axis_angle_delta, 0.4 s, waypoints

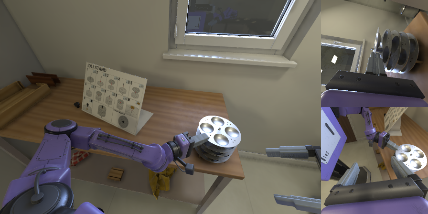R 364 -140 1091, -5 83 -56, 98 14 12, 94. L 487 30 971, 79 -61 -5, -4 3 -100, 1. Base. Head 27 41. Camera 125 38 1412, 67 34 -66, 45 -89 0

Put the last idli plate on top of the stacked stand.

right position: 0.0 0.0 0.0
left position: -0.2 0.2 -0.5; rotation: -0.67 -0.60 0.44 0.1; gripper: 0.0
